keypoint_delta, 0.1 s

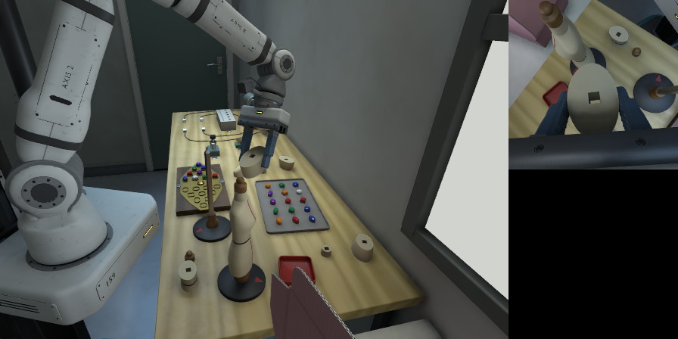R 3 296 604, -22 87 -45, -81 9 57, 52. Base. Camera 562, 1 47 88, 100 -1 0

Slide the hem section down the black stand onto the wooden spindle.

R475490516516497501521496472 B500500500
